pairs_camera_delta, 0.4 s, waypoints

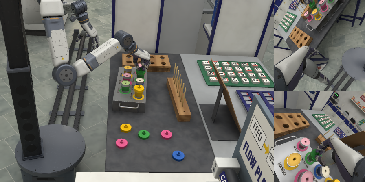R 20 -120 1598, -4 79 61, 92 -21 33, 7, tips 16 37 123, 23 59 125, 6 59 125, -10 43 56, -22 42 51. L -298 -271 1797, -34 71 61, -89 -46 3, 96, tips 15 12 123, 21 -106 124, 4 -106 125, -13 -107 122, -28 -104 102. Base. Camera 953, 7 -82 -57

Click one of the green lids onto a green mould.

R: position x=-1 y=+7 z=+5 grip=-7 thumb thumb_x=+0 thumb_y=+3 thumb_z=-1 index index_x=+0 index_y=-1 index_z=-1 middle middle_x=+0 middle_y=-1 middle_z=-1 ring ring_x=+0 ring_y=+0 ring_z=+0 little little_x=+0 little_y=+0 little_z=+0 | L: position x=+0 y=+0 z=+0 | base forward=+0 left=+0 turn_left=+0.0
